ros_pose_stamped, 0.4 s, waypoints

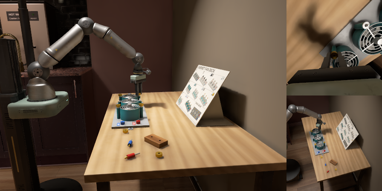R 616 98 93, 0 0 -100, -64 -77 0, 23. Camera 559 -1179 374, 7 97 -23, 100 -7 -2
pose: {position: {x: 0.6163, y: 0.0981, z: 0.0935}, orientation: {x: -0.941, y: 0.339, z: 0.002, w: 0.001}}
gripper: {position: 0.0234}

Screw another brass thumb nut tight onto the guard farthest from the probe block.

pose: {position: {x: 0.6183, y: 0.0971, z: 0.0924}, orientation: {x: -0.707, y: 0.707, z: -0.002, w: -0.001}}
gripper: {position: 0.0004}
